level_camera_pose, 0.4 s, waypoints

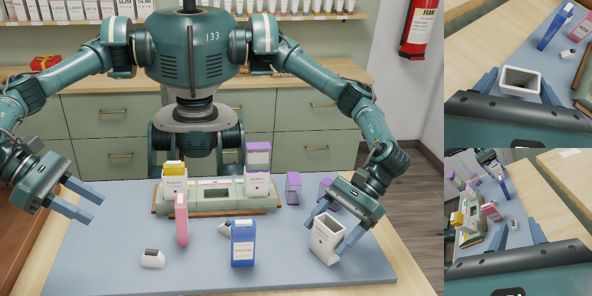R -240 443 515, 81 58 -8, -11 0 -99, 43. L 212 560 558, -64 67 -38, -51 0 86, 80. Base. Camera 640, 0 52 85, 100 0 0
R440611379581558492489500401043 L553640390436567462449500586080 B500500500

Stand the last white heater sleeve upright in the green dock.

L553640390436567462449500586057
